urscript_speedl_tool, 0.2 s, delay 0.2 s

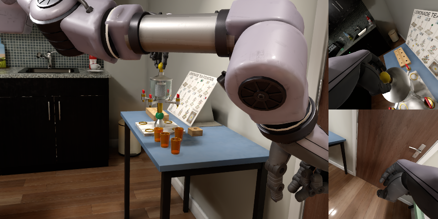R 187 203 407, -5 96 26, 94 -4 33, 19, tips 14 30 125, 22 64 125, 5 63 125, -11 40 66, -27 38 60. L -10 111 1511, 1 100 0, 45 -1 -89, 38, tips 15 -20 124, 23 -73 126, 5 -73 125, -11 -40 66, -27 -38 59. Base. Camera 440, 1 21 98, 100 -3 0

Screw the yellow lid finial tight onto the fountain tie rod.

speedl(in_tool([0.000, 0.000, 0.000, 0.00, 0.00, 0.00]), a=5) # right
rq_move(205) # right
set_thumb([0.000, 0.000, 0.000]) # right
set_index([0.000, 0.000, 0.000]) # right
set_middle([0.000, 0.000, 0.000]) # right
set_ring([0.000, 0.000, 0.000]) # right
set_little([0.000, 0.000, 0.000]) # right
speedl(in_tool([0.001, -0.002, 0.000, 0.00, 0.01, -0.04]), a=5) # left
rq_move(153) # left
set_thumb([0.000, 0.000, 0.000]) # left
set_index([0.000, 0.000, 0.000]) # left
set_middle([0.000, 0.000, 0.000]) # left
set_ring([0.000, 0.000, 0.000]) # left
set_little([0.000, 0.000, 0.000]) # left
set_base([0.000, 0.000, 0.00])
